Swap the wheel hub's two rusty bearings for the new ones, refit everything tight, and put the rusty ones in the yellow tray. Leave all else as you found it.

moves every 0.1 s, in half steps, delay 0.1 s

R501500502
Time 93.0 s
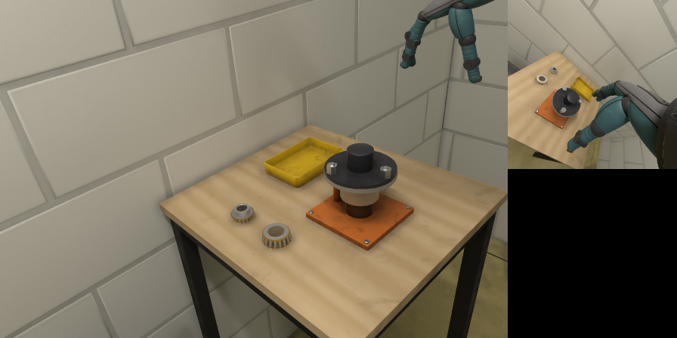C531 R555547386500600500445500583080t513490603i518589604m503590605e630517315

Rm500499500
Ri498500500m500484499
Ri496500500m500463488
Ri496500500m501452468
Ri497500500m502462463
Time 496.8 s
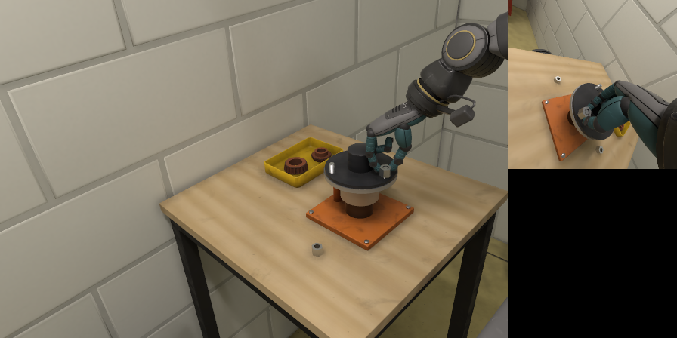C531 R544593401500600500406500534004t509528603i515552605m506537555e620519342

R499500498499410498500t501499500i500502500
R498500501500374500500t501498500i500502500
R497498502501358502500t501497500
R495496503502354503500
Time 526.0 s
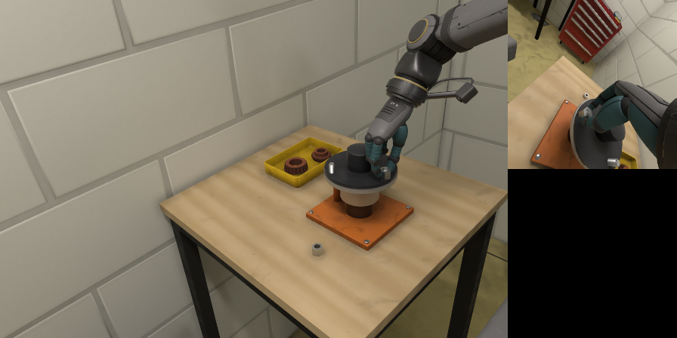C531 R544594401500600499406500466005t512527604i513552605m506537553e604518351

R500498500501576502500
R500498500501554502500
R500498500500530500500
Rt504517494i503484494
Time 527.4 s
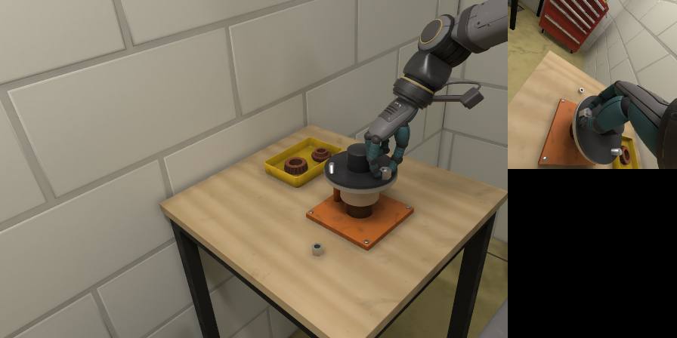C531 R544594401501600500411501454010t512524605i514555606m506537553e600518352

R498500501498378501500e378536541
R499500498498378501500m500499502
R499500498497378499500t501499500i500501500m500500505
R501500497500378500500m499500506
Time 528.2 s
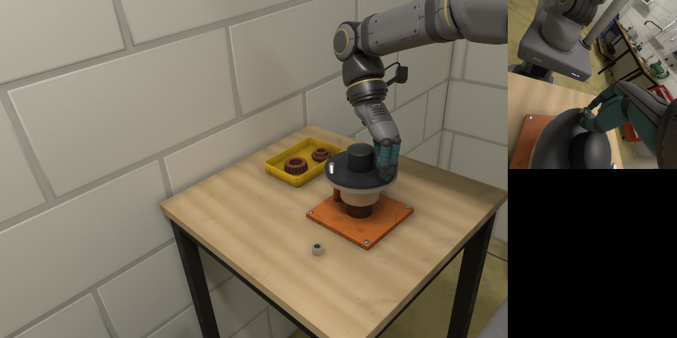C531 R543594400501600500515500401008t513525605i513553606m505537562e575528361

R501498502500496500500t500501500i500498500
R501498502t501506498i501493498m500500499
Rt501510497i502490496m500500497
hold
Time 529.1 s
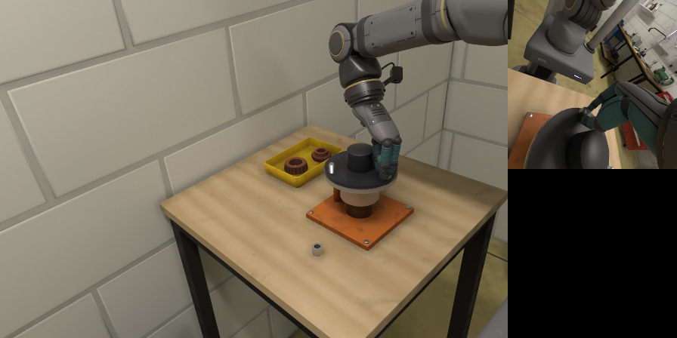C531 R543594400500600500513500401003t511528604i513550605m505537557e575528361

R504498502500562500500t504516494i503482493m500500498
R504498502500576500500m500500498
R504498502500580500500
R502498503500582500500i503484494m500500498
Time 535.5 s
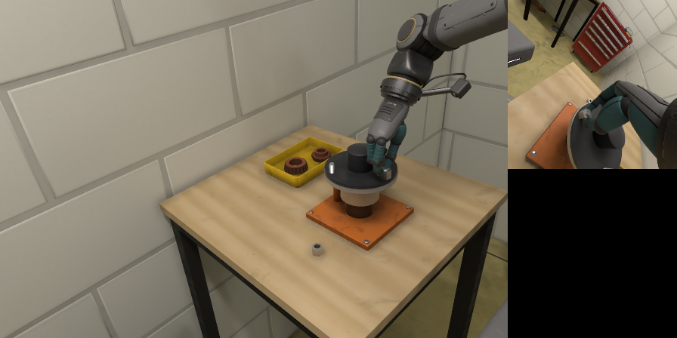C531 R544594400500600499419500441004t508527603i514550604m505538553e596519354

hold
R499498503500502500500
hold
Rt510518494
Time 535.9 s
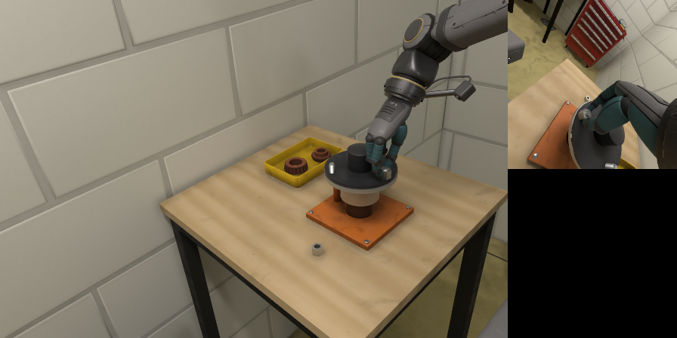C531 R543594401500600500417500444005t509527603i513550604m505538553e597519353

hold
hold
R502498499500500500500
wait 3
R502500496t506515494i502488495
R503500493t503507498i501494498
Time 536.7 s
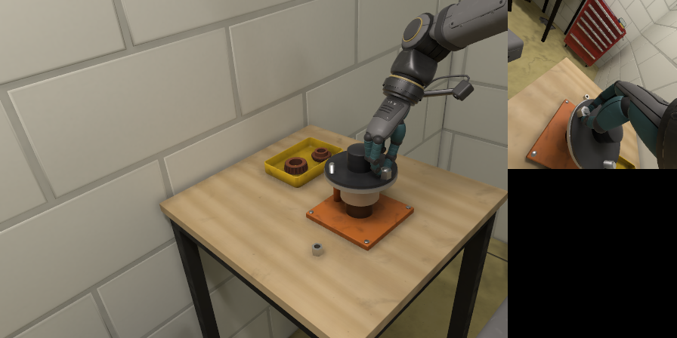C531 R543594401500600500417500445003t512528604i513550604m505538553e596519353

Rt500499500i500501500
Rt500499500
Rt501499500i500502500
Rt501499500i500502500
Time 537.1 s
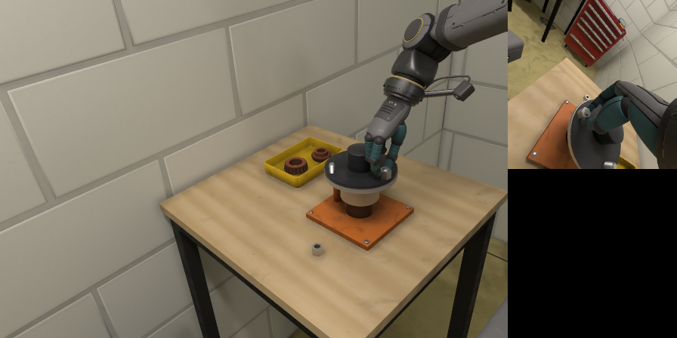C531 R543594401500600500417500445007t511525604i513553605m505538553e597519353

Rt501497500i500503500
Rt502497500
Ri500501500
hold
R501488502
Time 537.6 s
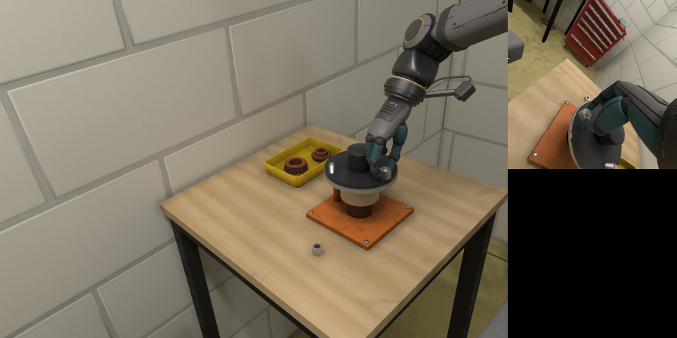C531 R544594400500600500417500445012t512522604i513555605m505538553e597519353

R501466502t500499500i500501500m500499503
R502444511500504500500i500502500m500499504
R506426527500512500500t500498500i500503500m500499506
R511434560500522500500i500502501m500500503
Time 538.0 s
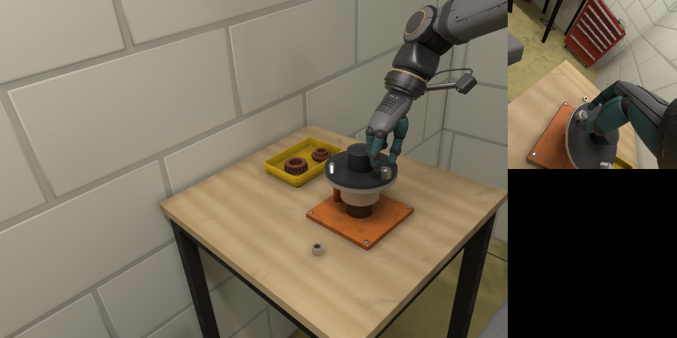C531 R544588401500600500416500445012t512521604i513556605m505537556e599518352

R520456598500528500500i500502501m500500502
R525498623499532498500m500500502
R528540635500532500500
R527578626500530500500m500500502
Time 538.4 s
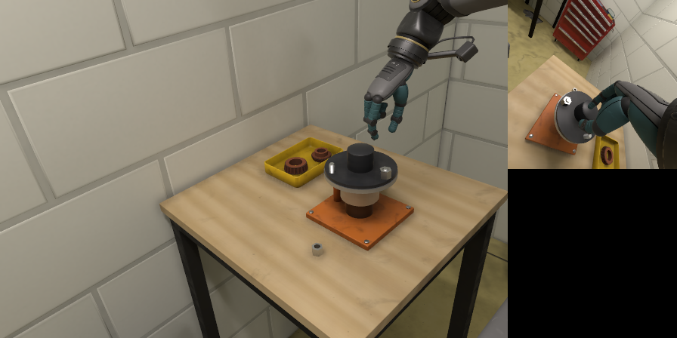C531 R547583419500600499408500461015t512520604i513559606m505536560e591521359

R524606611501526502500m500500502
R519618586500522500500
R515618562500520500500m500500502e457548558
R508604538500516500500
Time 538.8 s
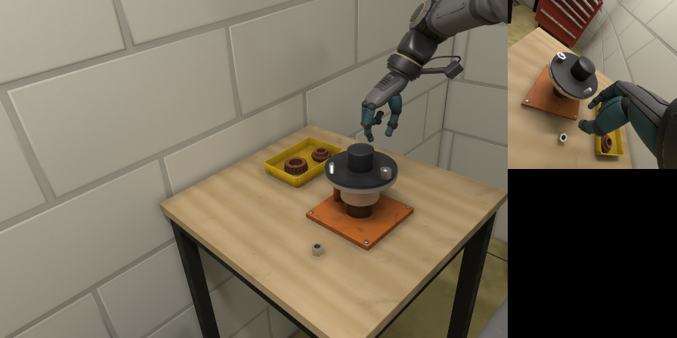C531 R550599434500600499404500473015t512520604i513559606m505536561e581530372

R506580520503512501500
R504552509
R502526503
hold
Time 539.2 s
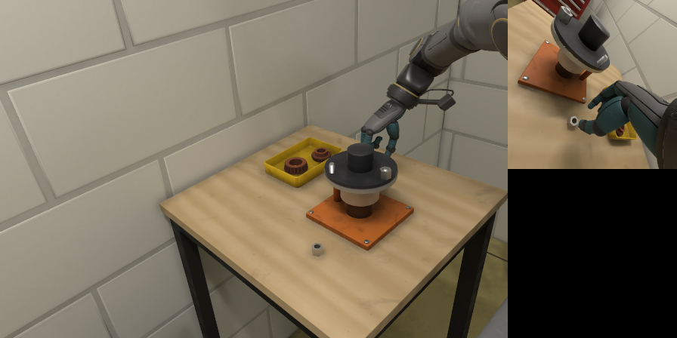C531 R552612438500600500402500479015t512520604i513559606m505536562e578533375

hold
hold
R500500500
hold
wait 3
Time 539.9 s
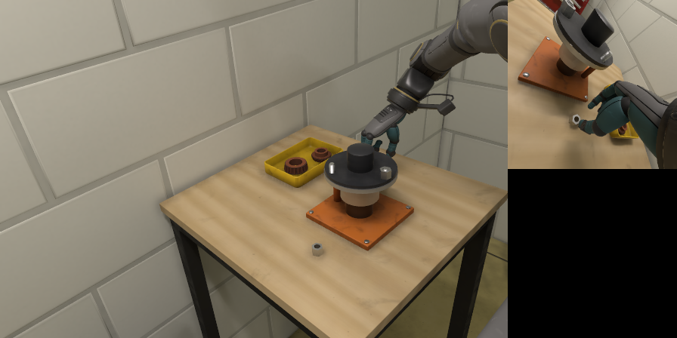C531 R551612438500600500402500479015t512520604i513559606m505536562e578533375

R499518503500504500500
R501536504499508498500
R502550506499510498500
R502548506500510500500t501501501i500496500
R502534503500508500500t501504501i500494500
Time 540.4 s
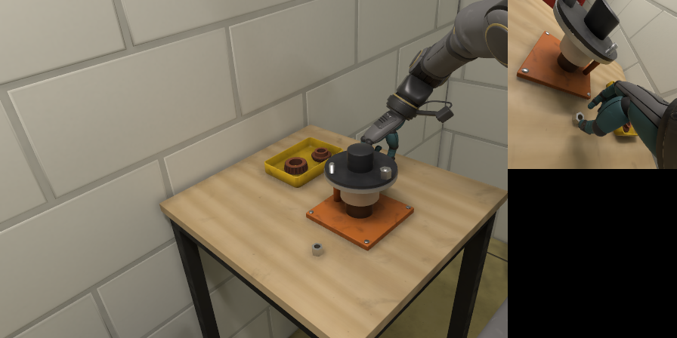C531 R551618438500600500401500483015t512520604i513559606m505536562e577535377

hold
Rt500505500i500494500
Rt500506500i501494500
Ri500494500
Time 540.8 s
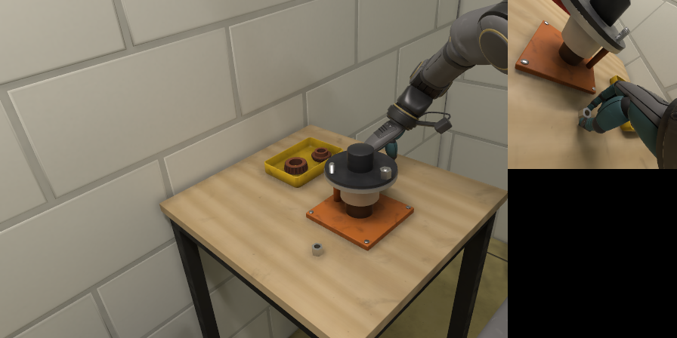C531 R552621439500600500401500486007t513524605i513552606m505536562e577536378

Rt500503499i500496499
Rt501508497i501491496m500500498
Rt501513495i502487494m500500497
Rt501515495i502487495
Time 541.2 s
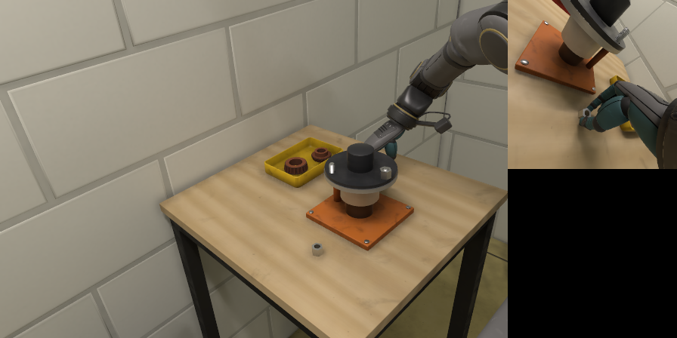C531 R552621439500600500401500486005t513525604i513550605m506536561e577536378

Rm500500497
R500490500m500500497
R500472500500498500500i502487495
R498442497500492500500m500500497
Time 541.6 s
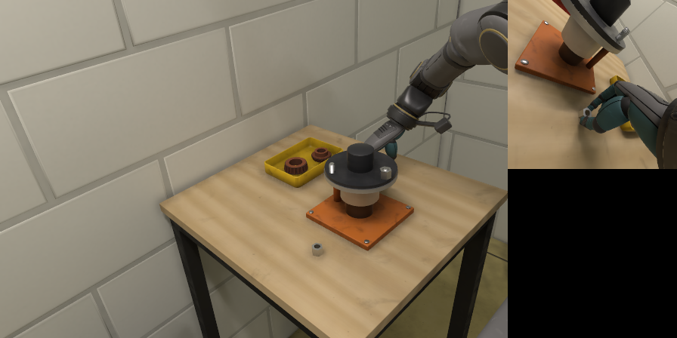C531 R552621439500600500401500486005t513526604i513550605m506537558e577535377

R492414488500482500500e511476476
R483390478500472500500e513472469
R471376464500464500500m500500498e514472464
R464374454498458501500e517474464
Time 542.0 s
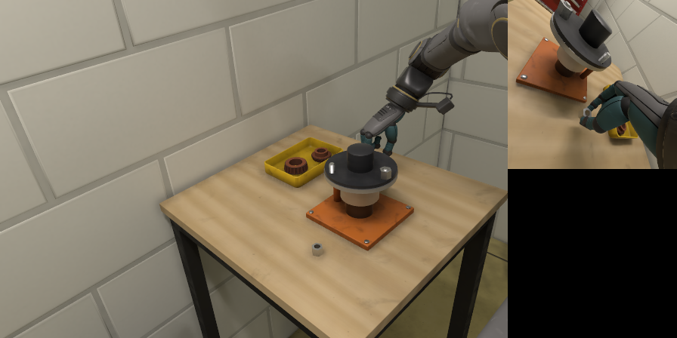C531 R550607436500600500403500476005t513526604i513550605m506537556e579531372

R458380444498454501500e514478467
R458404444498454501500m500501498
R460436447500454500500
R471472460499460498500
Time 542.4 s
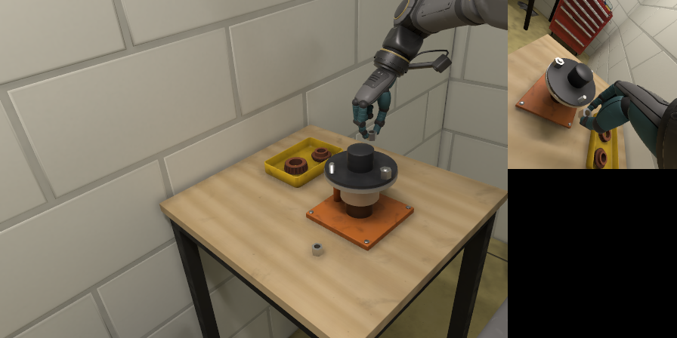C531 R543588428500600500412500452005t513526604i513550605m506537554e581528368

R481504475499468498500
R489518488498480501500
hold
R500508500
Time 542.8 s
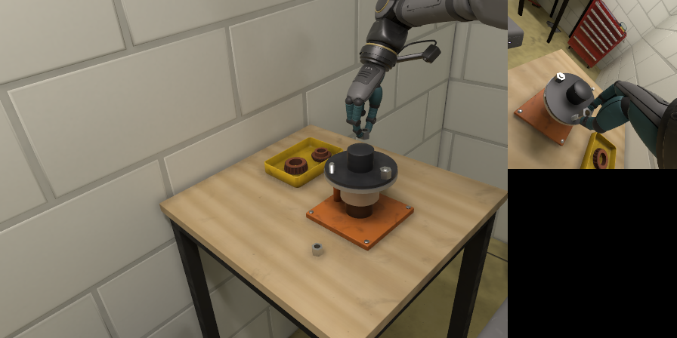C531 R540587423500600500422500437005t513526604i513550605m506538553e580529368

hold
hold
hold
hold
hold
